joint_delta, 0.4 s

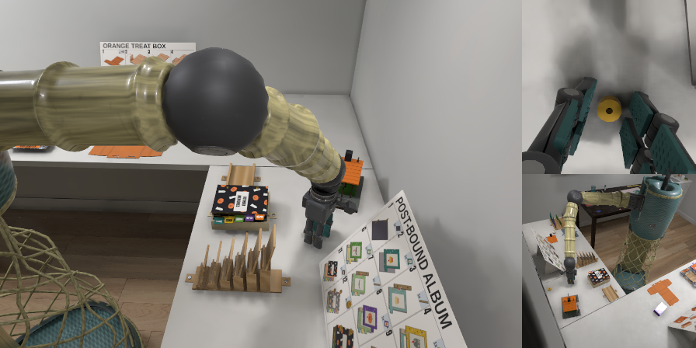R joints 108 55 29 86 108 47 95, 723 -560 870, 0 0 -100, -97 -23 0, 37. Torso joints 812. Base. Camera 178 -928 1603, 52 58 -63, 73 -68 -1

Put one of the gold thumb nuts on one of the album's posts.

R499500500500501500499477 B500500500
